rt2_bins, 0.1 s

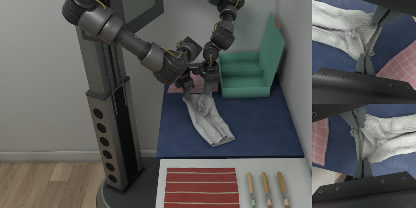R 265 106 93, 6 11 -99, 82 -57 -1, 3. L 328 180 92, -7 -10 -99, -83 56 0, 3. Base. Camera 989 -1163 1093, -48 67 -57, 85 53 -9

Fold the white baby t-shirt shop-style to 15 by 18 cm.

0 132 125 135 129 129 128 255 132 125 136 129 129 128 254 128 128 128
